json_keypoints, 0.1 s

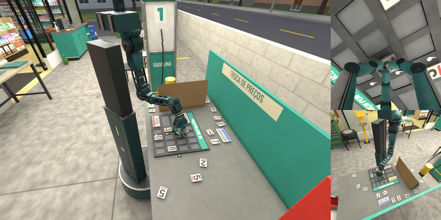R 95 -379 24, 0 -2 -100, 18 98 -2, 13, tips 0 -15 150, 13 7 149, -12 7 149. Base. Camera -539 -822 819, 59 54 -60, 66 -75 -2
{"arm": {"points": [94.6, -376.4, 144.2, 91.5, -395.0, 24.6, 97.6, -362.7, 23.9], "thumb": [0.0, -15.2, 149.6], "index": [12.9, 7.4, 149.3], "middle": [-12.3, 7.1, 149.3]}, "base": [0.0, 0.0, 0.000]}

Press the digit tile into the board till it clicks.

{"arm": {"points": [95.7, -374.2, 149.2, 91.4, -397.3, 29.2, 99.9, -351.3, 29.1], "thumb": [0.0, -25.2, 151.6], "index": [20.9, 12.4, 151.3], "middle": [-20.3, 12.1, 151.3]}, "base": [0.1, 0.0, 0.000]}
